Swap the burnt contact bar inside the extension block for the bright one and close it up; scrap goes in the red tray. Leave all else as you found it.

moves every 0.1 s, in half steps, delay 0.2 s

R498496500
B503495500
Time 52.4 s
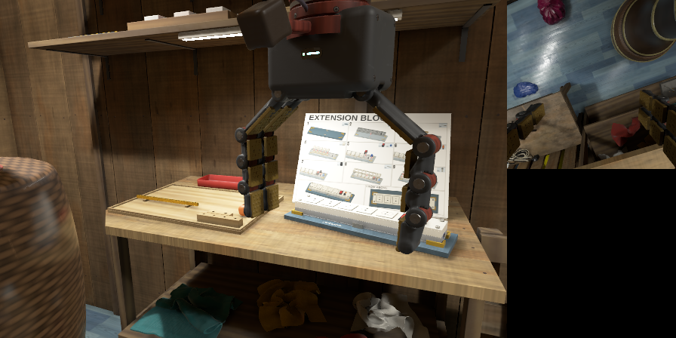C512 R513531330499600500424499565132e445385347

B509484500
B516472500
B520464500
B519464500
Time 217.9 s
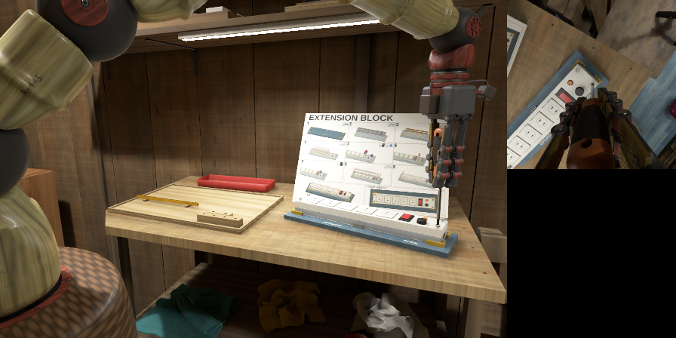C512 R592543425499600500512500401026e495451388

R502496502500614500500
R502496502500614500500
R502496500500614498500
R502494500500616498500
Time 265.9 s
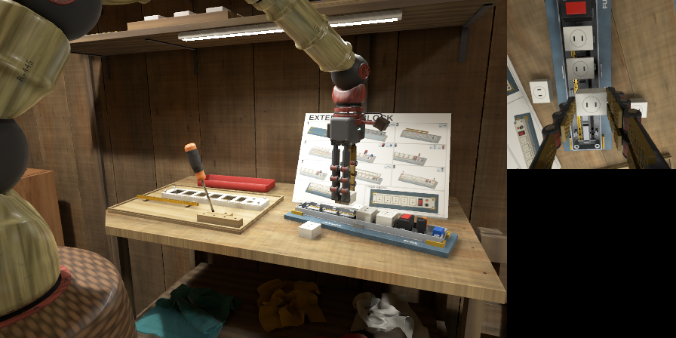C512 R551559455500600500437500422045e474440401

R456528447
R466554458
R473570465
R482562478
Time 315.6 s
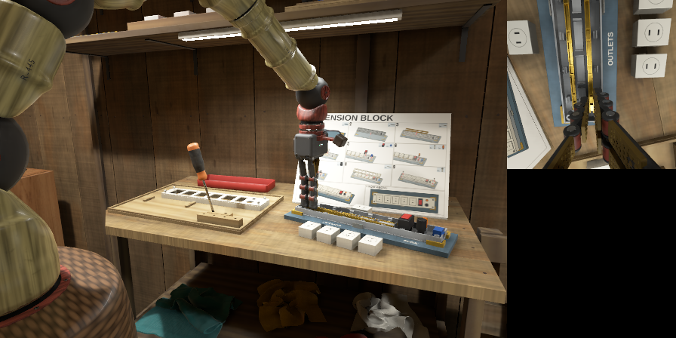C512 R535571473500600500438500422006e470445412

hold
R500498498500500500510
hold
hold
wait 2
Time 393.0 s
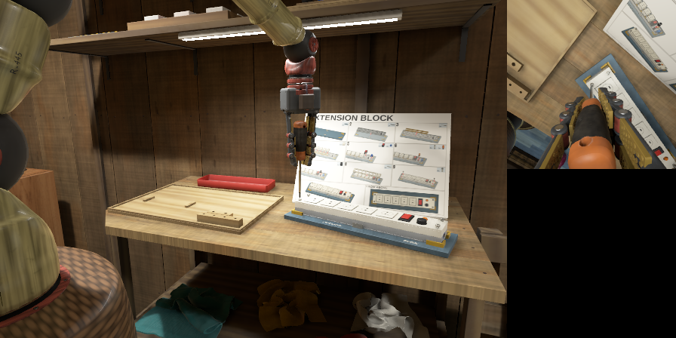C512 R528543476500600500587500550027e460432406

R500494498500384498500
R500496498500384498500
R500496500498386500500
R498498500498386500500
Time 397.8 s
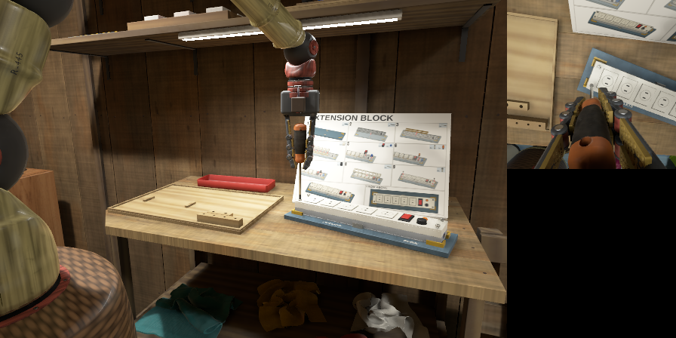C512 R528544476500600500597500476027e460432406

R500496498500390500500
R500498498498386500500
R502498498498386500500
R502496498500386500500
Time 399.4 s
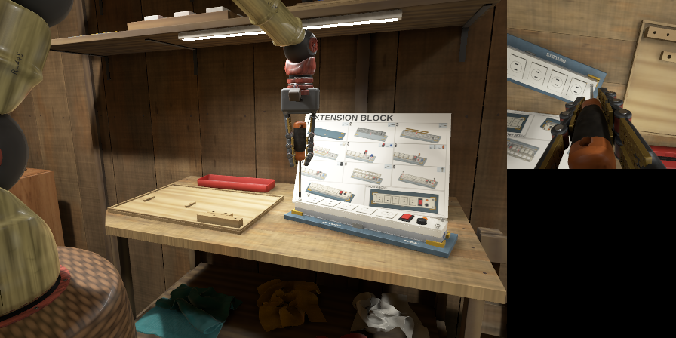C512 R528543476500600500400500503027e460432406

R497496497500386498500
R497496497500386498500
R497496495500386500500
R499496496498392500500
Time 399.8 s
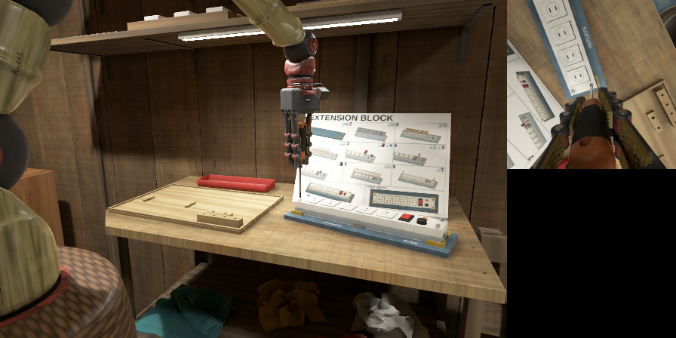C512 R528543476500600501433501426027e459432406

R498498498500432500500
R498496498500476500500
hold
hold
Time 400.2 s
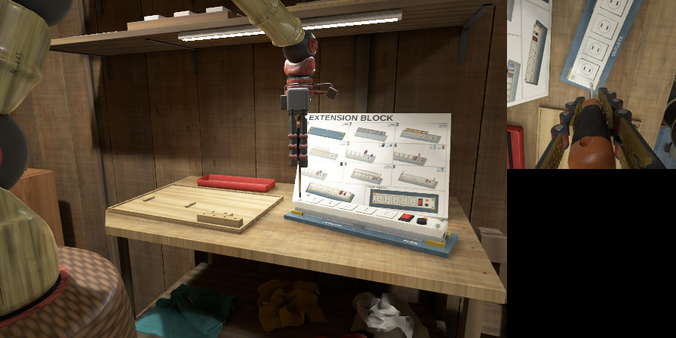C512 R527543476500600500478500402027e459432406

R500506500
R500514500500506500500
R500510500500544500500
R500502498502584500500
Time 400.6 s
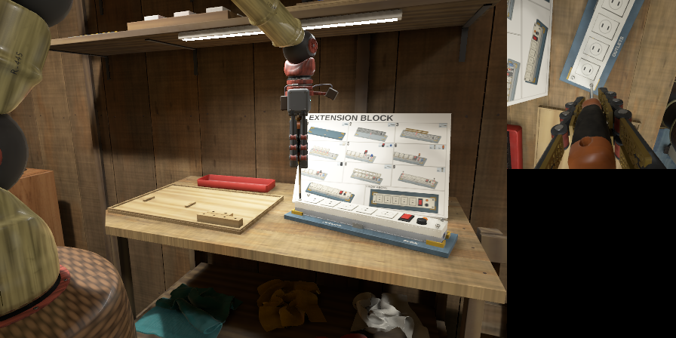C512 R527544476500600500477500403027e459432406

R500502498502602500500
R500502498502608500500
R500502498500608500500
R502502498500608500500
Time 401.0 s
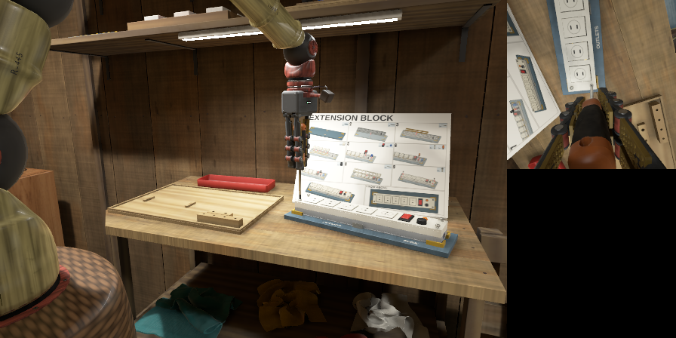C512 R528544476500600500419500441027e460433407

R503502497502608500500
R501502496502608500500
R501502496502608498500
R501502496500608500500
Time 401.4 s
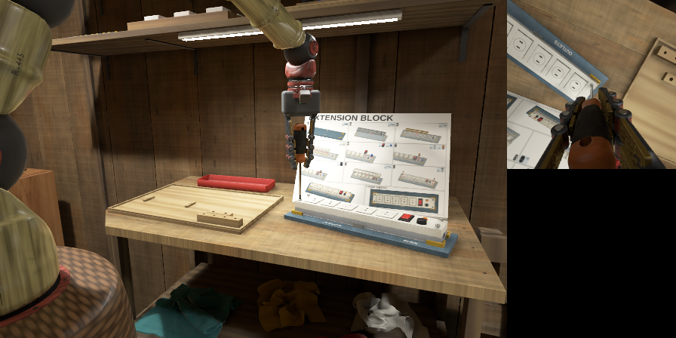C512 R528544476500600500401500516027e460433407

R501502496500608500500
R501502496502606500500
R499502494502606498500
R499502494502608500500
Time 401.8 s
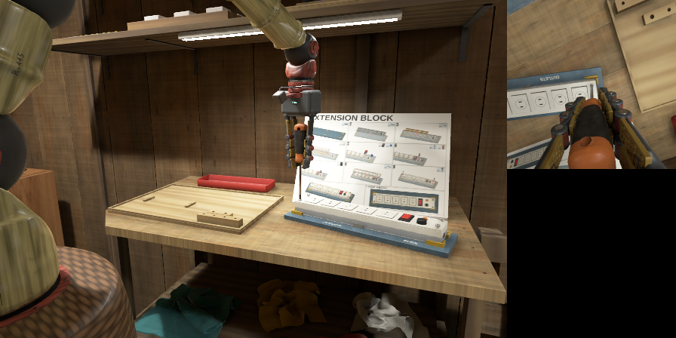C512 R528544476500600500443500582027e460433407

R499502496500608500500
R499502496500608500500
R499502496500608500500
R497502495502608500500
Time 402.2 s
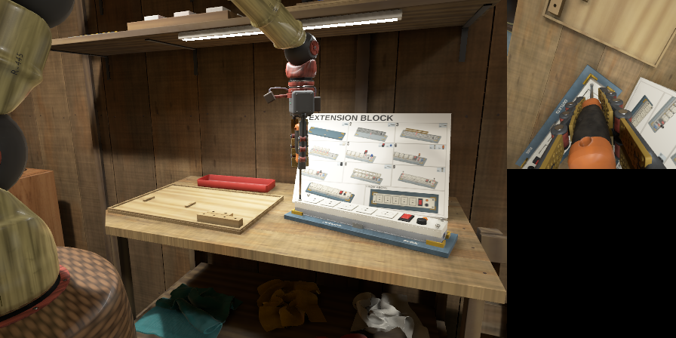C512 R528544476500600500509500600027e460433407

R497502495502608500500
R497502495502608500500
R497502497500608500500
R497502497500608500500
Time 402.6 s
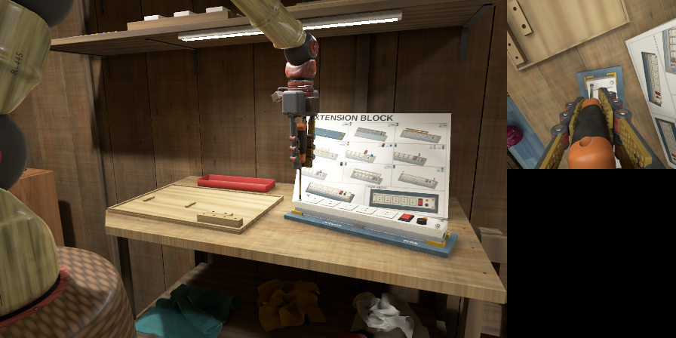C512 R528544475500600500584500555027e460433406

R498502498500608500500
R498502498502600500500
R498502498502564500500
hold
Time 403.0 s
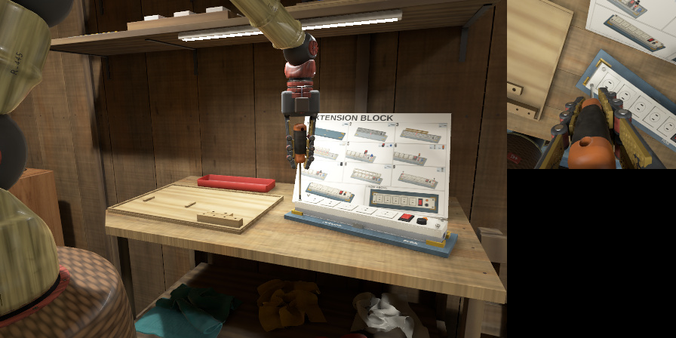C512 R528544476500600500598500481027e460433407

hold
hold
R498502498500538500500
R498502498500568500500
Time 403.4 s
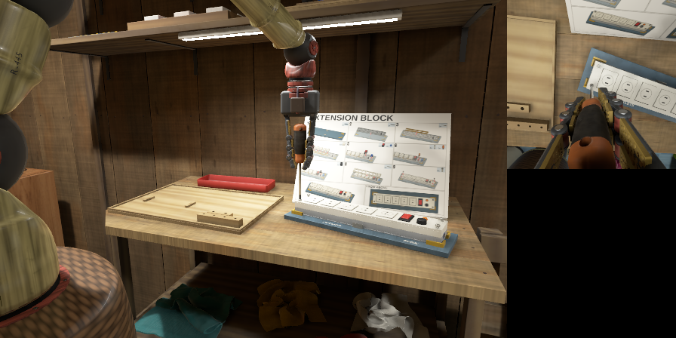C512 R528544476500600500596500471027e460433407

R498502498500552500500
hold
hold
hold
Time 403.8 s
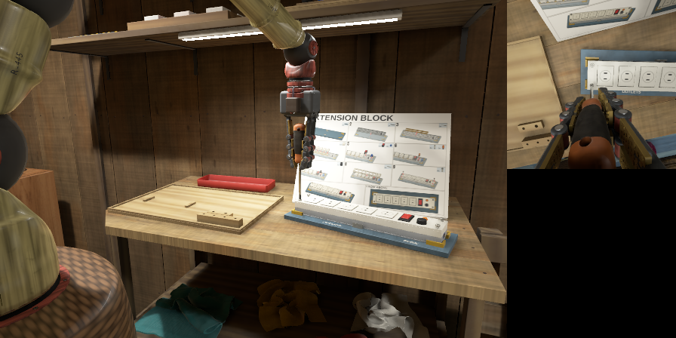C512 R528544476500600500582500442027e460433407

R499502496500490498500
R499502496500480498500
R498502498500484500500
hold
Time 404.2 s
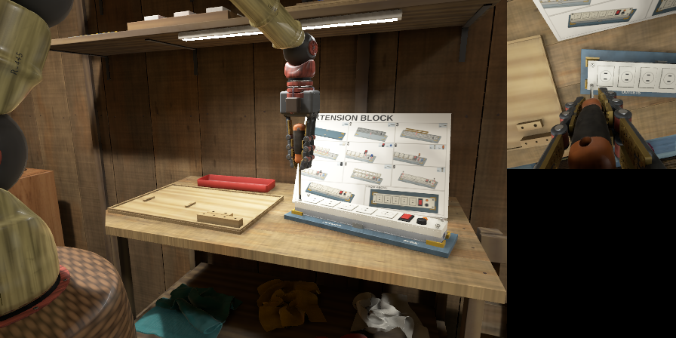C512 R527544476500600500586500448027e460433407

R500502498500498500500
R499502496
hold
R499496496
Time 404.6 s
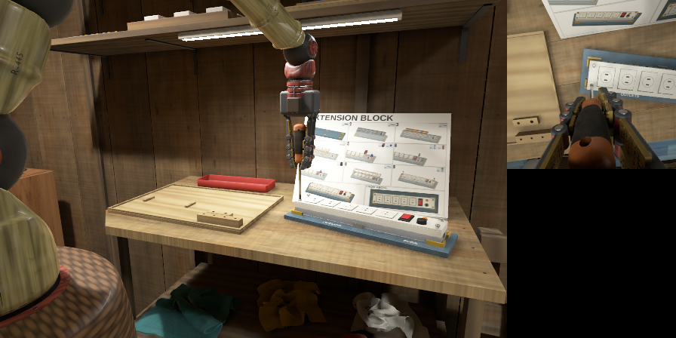C512 R528544476500600500587500451027e460433407

R498490498
R498484498
R498480498
R499486496
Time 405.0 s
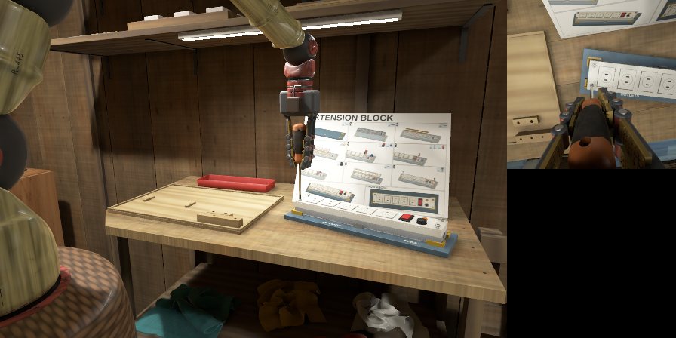C512 R527543476500600500587500451027e459432406

hold
hold
hold
hold
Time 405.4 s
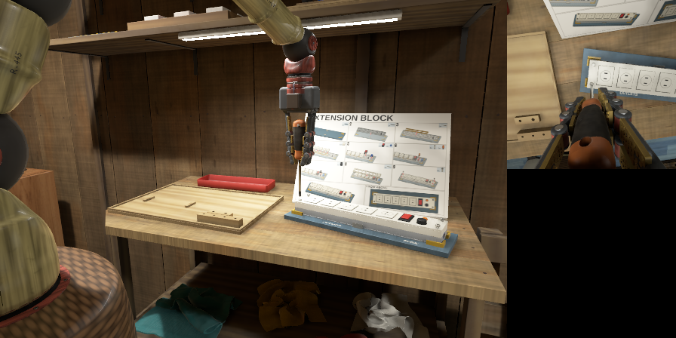C512 R527542475500600500587500451027e459432406

hold
R500498498500454500500
R500502498500408500500
R501502496500392500500
R501498496500392500500
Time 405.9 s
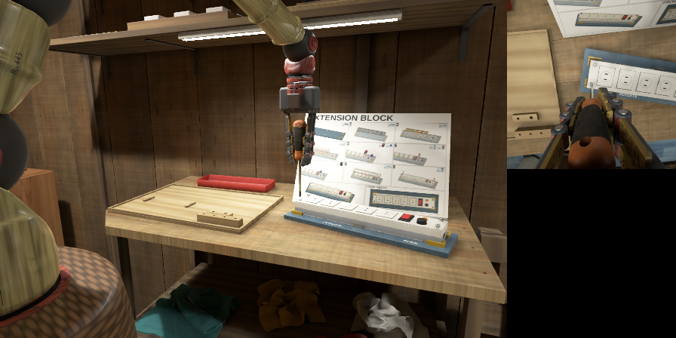C512 R528542476500600500596500472027e459432406

R501496496500392500500
R502496498500392500500
R502496498500390500500
R500496498500398500500
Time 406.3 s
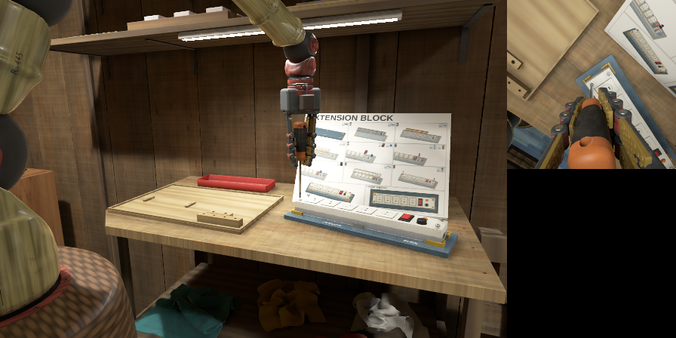C512 R528543475500600500586500551027e460432406

R500496498500436500500
hold
R498496498500496500500
hold
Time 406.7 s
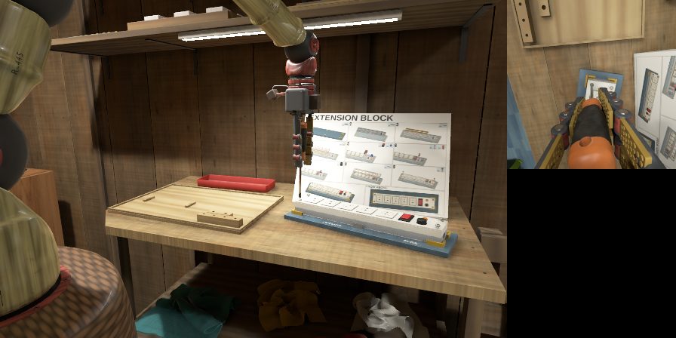C512 R528543476500600500543500590027e460432406

hold
R500504498
R500512498500506498500
R498510498500540500500
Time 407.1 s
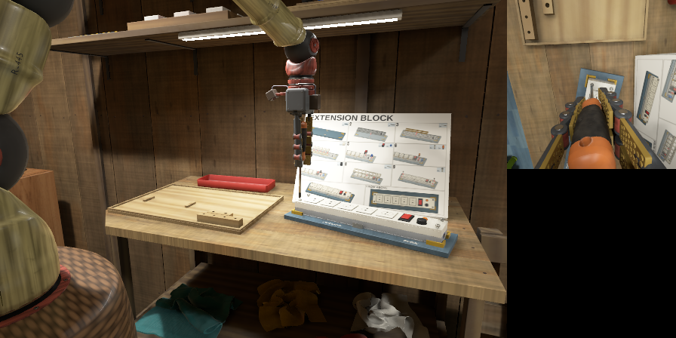C512 R528543476500600500542500591027e460432406

R499502496500576500500
R497502495500592500500
R497502497502592500500
R500496498500464500500
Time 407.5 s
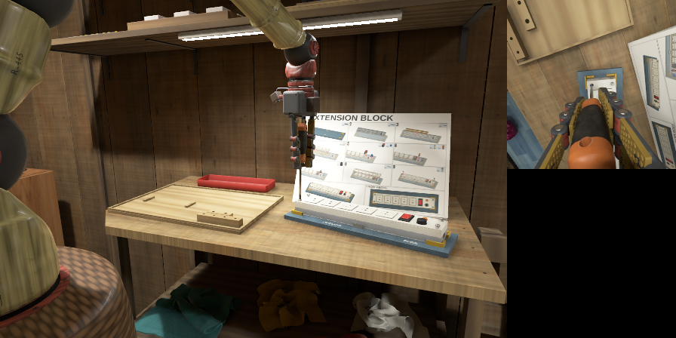C512 R528545475500600500578500563027e460433407

hold
hold
hold
hold
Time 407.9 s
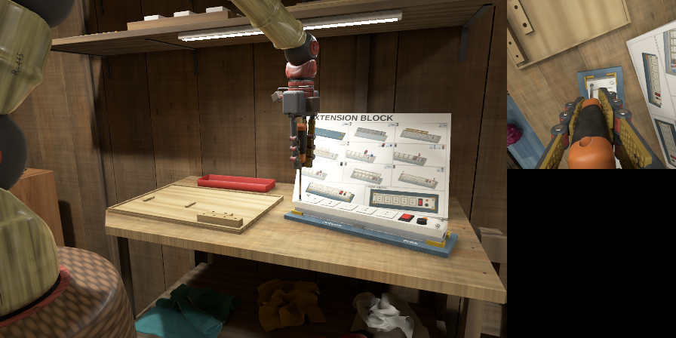C512 R528545476500600500567501574027e460433407

R498498498500546498500
R498500498500586498500
R498500498500564500500
R500500498500524500500
